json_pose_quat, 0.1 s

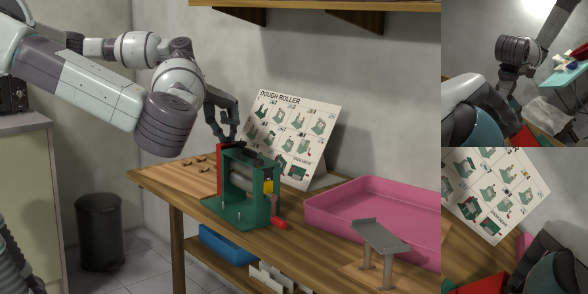R 663 -121 1011, 7 -37 -93, 100 3 7, 1, tips 22 43 153, 25 72 155, 9 56 79. L 632 137 1091, -7 -52 -85, 11 84 -52, 40, tips 22 -28 153, 30 -88 155, 6 -88 154. Camera 60 -1564 1433, 36 89 -28, 93 -38 -1
{"right": {"position": [0.663, -0.121, 1.011], "rotation": [0.157, 0.689, 0.699, -0.108], "gripper": 0.001, "thumb": [0.022, 0.043, 0.153], "index": [0.025, 0.072, 0.155], "middle": [0.009, 0.056, 0.079]}, "left": {"position": [0.632, 0.137, 1.091], "rotation": [0.016, -0.064, -0.960, 0.272], "gripper": 0.040, "thumb": [0.022, -0.028, 0.153], "index": [0.030, -0.088, 0.155], "middle": [0.006, -0.088, 0.154]}}

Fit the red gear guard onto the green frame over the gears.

{"right": {"position": [0.663, -0.121, 1.005], "rotation": [0.157, 0.689, 0.700, -0.108], "gripper": 0.000, "thumb": [0.029, 0.075, 0.140], "index": [0.030, 0.040, 0.140]}, "left": {"index": [0.030, -0.087, 0.155]}}
